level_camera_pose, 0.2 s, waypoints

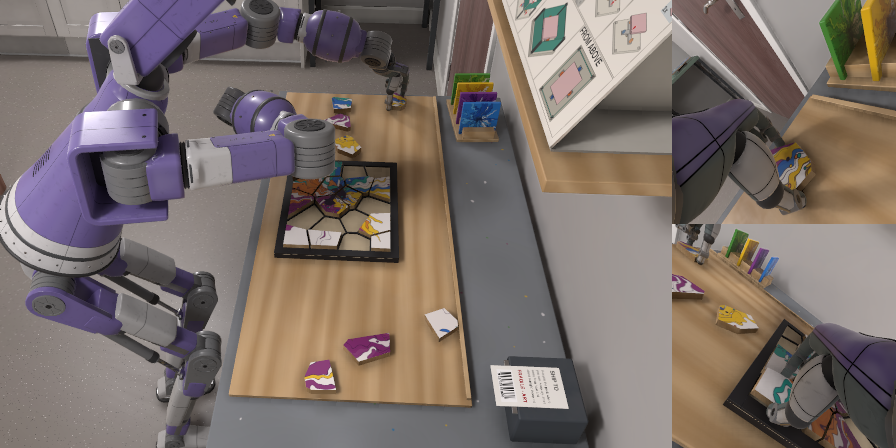R -77 939 1185, 20 98 1, 98 -20 2, 21, tips 15 22 124, 15 71 125, 6 45 63, -10 43 56. L 169 961 1499, 0 100 0, -53 0 -85, 40, tips 15 -9 125, 15 -84 125, 6 -44 74, -10 -40 66. Base. Camera 986, 0 69 72, 100 0 0
R481735546520598501598480502021t500500500i500500500m500500500r500500500 L542740625500600500447500415040t500500500i500500500m500500500r500500500 B500500500

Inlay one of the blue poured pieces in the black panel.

R481735547520598501598480502005t501511498i501489498 L542740625500600500447500415036t500497500i500503500m500501500
